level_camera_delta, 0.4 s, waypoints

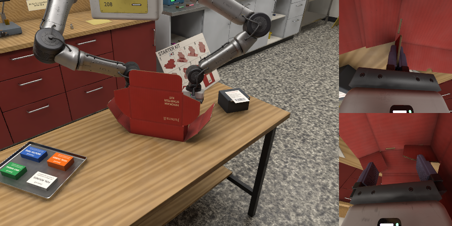R -150 647 1093, 4 99 14, -25 14 -96, 93. L 102 683 1105, -4 99 -15, -96 0 27, 2. Base. Camera 740, 0 53 85, 100 0 0

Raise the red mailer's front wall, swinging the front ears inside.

R499505501502500500501 L494503474559500484498
